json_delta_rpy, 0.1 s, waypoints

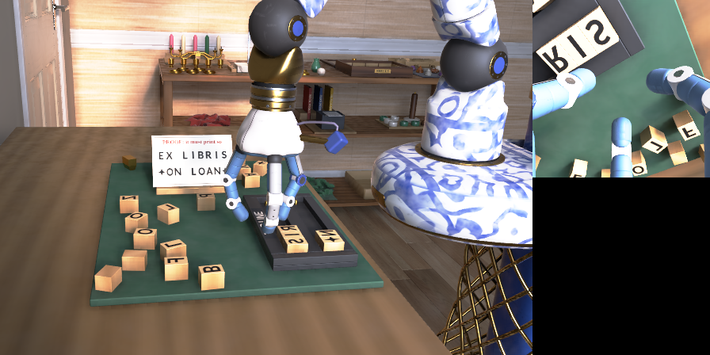R 470 214 80, 3 3 -100, 87 48 4, 46, tips 0 -31 146, 26 15 146, -27 16 147. Base. Camera 624 927 377, -20 -93 -32, -98 20 5

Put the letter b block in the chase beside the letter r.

{"arm": {"position": {"x": 7.0, "y": 7.6, "z": 0.5}, "rotation": {"roll": -0.1, "pitch": 0.0, "yaw": -11.9}, "thumb": {"thumb_x": 0.0, "thumb_y": -0.1, "thumb_z": 0.0}, "index": {"index_x": 0.1, "index_y": 0.1, "index_z": -0.1}, "middle": {"middle_x": 0.6, "middle_y": -0.4, "middle_z": -0.3}}, "base": {"forward": -0.1, "left": -0.1, "turn_left": 0.0}}
